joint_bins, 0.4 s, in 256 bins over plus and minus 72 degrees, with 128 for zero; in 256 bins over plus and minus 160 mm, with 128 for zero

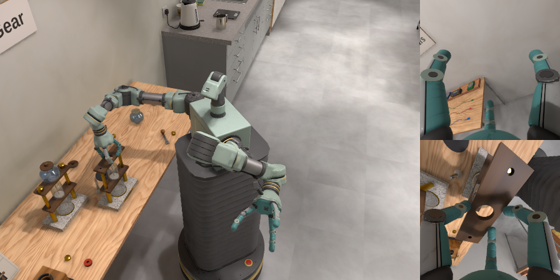R joints 90 42 -76 96 145 -127 -32, 498 -211 277, -9 11 -99, -68 72 14, 61, tips 0 -46 146, 26 21 145, -28 21 145. L joints 139 18 67 144 1 -138 15, 202 626 545, 69 72 -7, 72 -69 0, 142, tips 0 82 147, 71 -41 147, -71 -41 147. Torso joints 373. Base. Camera 619 1147 1500, -33 -68 -66, -90 44 -1

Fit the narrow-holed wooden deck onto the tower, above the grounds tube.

123 128 132 129 125 127 129 82 128 128 128 128 128 128 127 129 128 128 128 128 128 128 128 128 255 128 128 128 128 128 128 128 128 128 127 128 128 128
